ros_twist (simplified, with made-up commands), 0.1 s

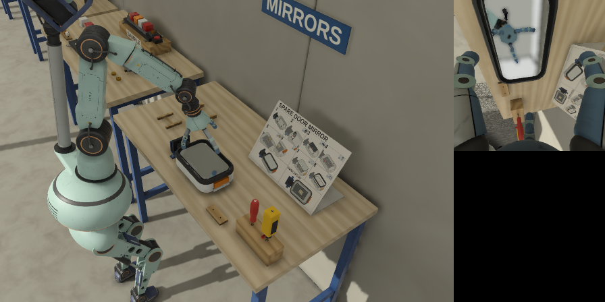R 333 -226 200, 23 -15 -96, 81 -52 27, 142, tips 0 -91 142, 79 45 142, -78 46 141. Base. Camera -393 -1263 1241, 48 59 -65, 79 -61 2

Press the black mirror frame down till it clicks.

twist: {linear: {x: -0.005, y: 0.001, z: 0.042}, angular: {x: -0.09, y: -0.07, z: -0.01}}
gripper: {position: 0.142}
thumb: {thumb_x: 0.000, thumb_y: 0.000, thumb_z: 0.000}
index: {index_x: 0.000, index_y: 0.000, index_z: 0.000}
middle: {middle_x: 0.000, middle_y: 0.000, middle_z: 0.000}
cmd_vel: {linear: {x: 0.000, y: 0.000}, angular: {z: 0.00}}
